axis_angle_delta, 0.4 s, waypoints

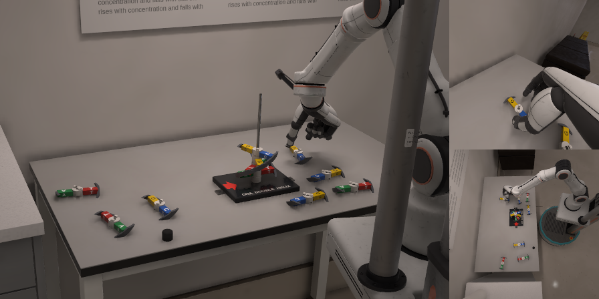R 774 81 69, 34 23 -91, 55 -83 -1, 41, tips 21 24 177, 21 109 178, 9 62 105, -14 57 94, -30 56 84. Camera -1015 623 794, 91 -16 -38, -16 -99 3

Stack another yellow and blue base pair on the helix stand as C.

position: 0.7 -0.3 -1.3; rotation: -0.24 -0.37 -0.89 1.6; gripper: 4.1; thumb: 0.0 0.0 0.0; middle: 0.0 0.0 0.0; ring: 0.0 0.0 -0.1; little: 0.0 0.0 0.0
